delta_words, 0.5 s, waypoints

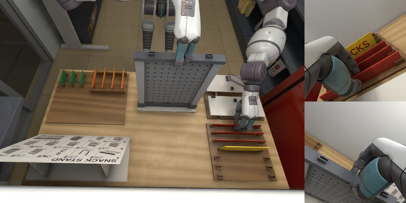R 108 389 373, -1 100 -1, -2 -1 -100, 23, tips 21 37 153, 30 80 154, 6 81 154. L 447 734 270, 0 95 -32, 2 32 95, 13, tips 21 -41 153, 29 -75 155, 6 -75 154. Base. Camera 1639, 4 89 46, 100 -4 0

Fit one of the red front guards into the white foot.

R down 6 near 1 close 15t502523493i499485495m500491497 L down 2 open 1t500499500i500499499m500500500 B500500500
